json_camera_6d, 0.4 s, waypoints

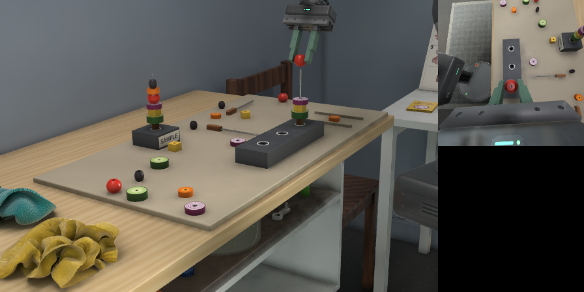R 187 -203 1429, -24 96 -13, -85 -14 51, 28. Base. Camera 461, -3 -95 -31
{"arm": {"position": [0.187, -0.203, 1.429], "rotation": [-0.472, -0.235, -0.850, -0.848, -0.141, 0.511], "gripper": 0.028}, "base": [0.000, 0.000, 0.000]}

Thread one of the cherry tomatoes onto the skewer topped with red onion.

{"arm": {"position": [0.188, -0.186, 1.433], "rotation": [-0.472, -0.235, -0.850, -0.848, -0.142, 0.510], "gripper": 0.027}, "base": [0.000, 0.000, 0.000]}
